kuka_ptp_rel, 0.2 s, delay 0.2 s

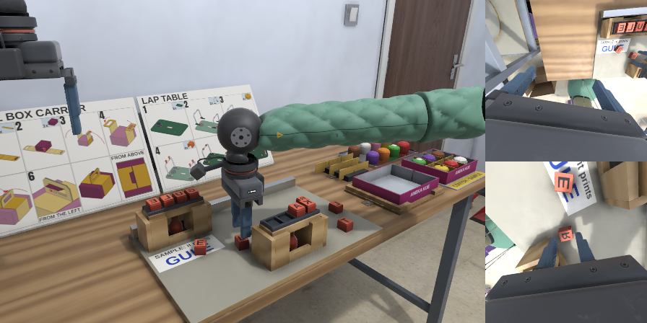R joints 67 16 -87 91 -113 87 -19, 730 122 842, 0 0 -100, 100 8 0, 36. L joints 61 69 -54 113 84 -101 40, 682 456 1096, 0 0 -100, 0 -100 0, 110. Torso joints 753. Camera 122 310 1227, 89 -28 -35, -30 -95 -1

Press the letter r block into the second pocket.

R: PTP_REL {A1 -0.51, A2 -0.15, A3 -0.36, A4 -0.67, A5 -0.47, A6 -0.68, A7 -0.30}
